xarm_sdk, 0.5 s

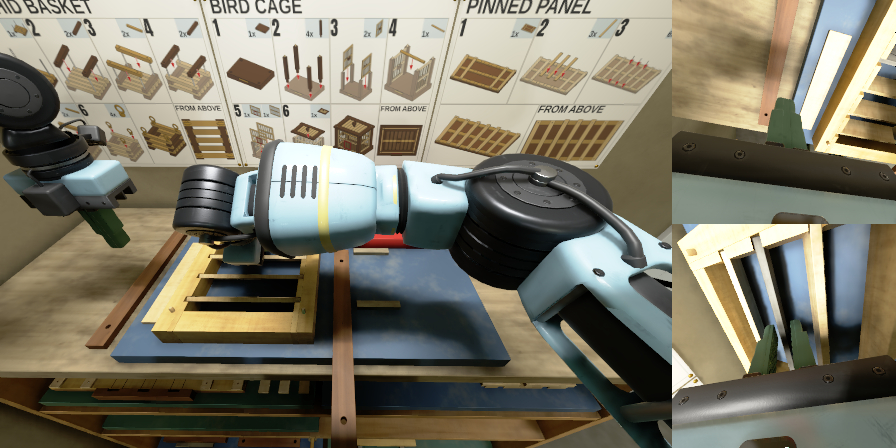R 586 131 53, 57 -2 -82, -82 2 -57, 17. L 521 334 123, -1 0 -100, -3 -100 0, 0. Base. Head -1 40. Camera 233 -2 385, 77 -2 -64, -2 -100 0
right.set_servo_cartesian([585.9, 131.0, 52.7, -145.0, -0.2, -91.5])
right.set_gripper_position(132)
left.set_servo_cartesian([521.0, 334.2, 123.4, 179.9, 0.4, -1.7])
left.set_gripper_position(0)
base.move(0.0, 0.0, 0.0)
head.move(-1.2, 39.6)

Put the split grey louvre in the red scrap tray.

right.set_servo_cartesian([581.0, 131.2, 60.4, -145.1, -0.2, -91.5])
right.set_gripper_position(0)
left.set_servo_cartesian([521.1, 334.3, 123.4, 179.9, 0.4, -1.7])
base.move(0.0, -0.1, 0.0)
